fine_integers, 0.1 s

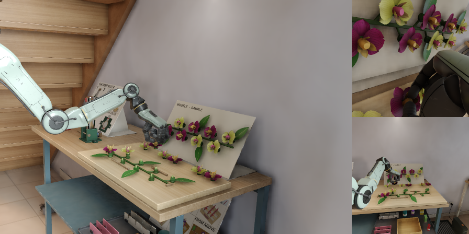R 734 106 68, 0 0 -100, 86 -51 0, 0, tips 22 40 129, 25 67 131, 8 53 77, -13 50 69. Camera 424 -1309 481, 26 95 -19, 96 -26 5
73435,10645,6834,-27293,-15549,8,24,2221,4048,12886,2469,6695,13088,839,5270,7718,-1347,4980,6920

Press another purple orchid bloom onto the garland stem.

72200,9693,9221,-27287,-15550,40,52,2322,4758,12564,2576,6126,12763,839,5338,7632,-1345,5033,6799
